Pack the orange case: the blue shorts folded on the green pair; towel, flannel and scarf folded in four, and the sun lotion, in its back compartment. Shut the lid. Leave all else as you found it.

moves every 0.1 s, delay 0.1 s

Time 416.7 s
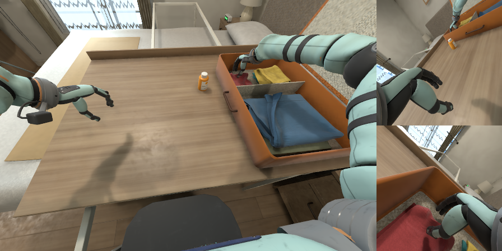C557 R565596397489599503486495599039t512514604i518565605m503565605e591530304 L436576312517599504461510409044t512489605i518433605m504432605e368530236 E491546

R500481498i500501500m500501500
R499480498499500499500
R499481498498500499500t500499500i500502500m500501500
R499481497498500499500i500501500
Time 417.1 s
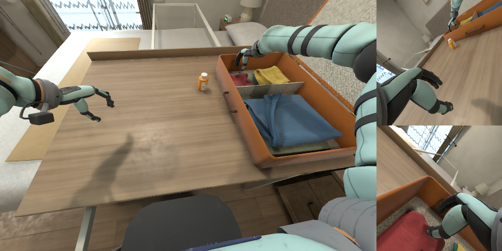C557 R564587397491600504486495599040t512513604i518566605m503566605e591525303 L436576313517599504461510409044t512489605i518433605m504432605e368530236 E491546

R499481495498500499500t501498500i500501500m500501500
R498481494498500499500
R498483494498500499500i500501500m500501500
R498486495498500499500t500499500
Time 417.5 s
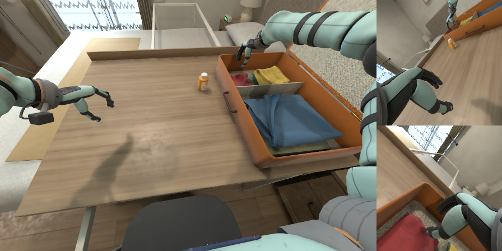C556 R564580396492600501486498599042t513512604i518567605m503567605e591522302 L436576313517599504461510409044t512489605i518433605m504432605e368530236 E491546

R499490496
R499494498
R500497498
hold
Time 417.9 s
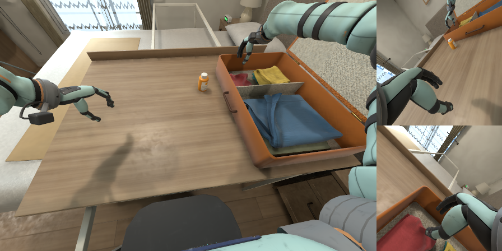C557 R563576395493600499486500599044t513511604i518567605m503568605e590520302 L436576313517599504461510409044t512489605i518433605m504432605e368530236 E491546

hold
R492496495i500501500
R482494492502501499500t500499500i500502500m500502500
R474493489503502499500e490483498
R467493485503502499500t500498500i500502500m500502500e489482497
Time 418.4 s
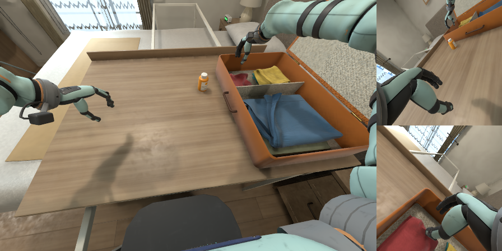C557 R558575393494600501487498599045t513511604i518569605m503569605e589515300 L436576313517599504461510409044t512489605i518433605m504432605e368530236 E491546

R464493484503503499500e490487498
R464495484503503499500t500498500m500501500e488490501
R465498484503502499500i500501500m500501500e488494503
R465499484502502499500t500498500i500501500m500501500e487495503
